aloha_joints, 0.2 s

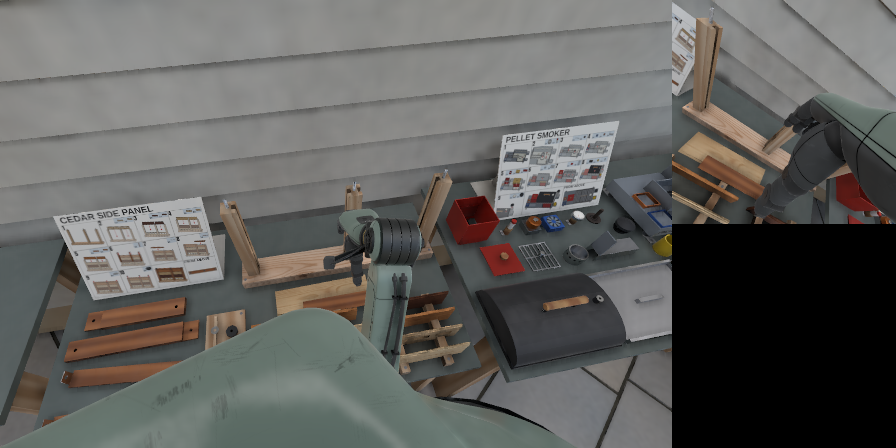R joints -55 6 135 14 -104 -10, 271 399 1051, -4 3 -100, 27 96 2, 115, tips 20 -13 147, 27 125 149, 5 126 150, -16 126 145. Torso joints 725. Base. Head 63 54. Camera 63 66 1696, 27 53 -81, 89 -45 0
[-0.965, 0.106, 2.348, 0.247, -1.822, -0.178, 1.00, 0.020, -0.013, 0.147, 0.027, 0.125, 0.149, 0.005, 0.126, 0.150, -0.016, 0.126, 0.145, 0.725, 0.000, 0.000, 0.000, 1.099, 0.938]

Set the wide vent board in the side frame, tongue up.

[-0.992, 0.053, 2.353, 0.226, -1.772, -0.179, 0.95, 0.019, -0.005, 0.148, 0.027, 0.119, 0.150, 0.005, 0.122, 0.150, -0.016, 0.122, 0.145, 0.725, 0.000, 0.000, 0.000, 1.098, 0.938]
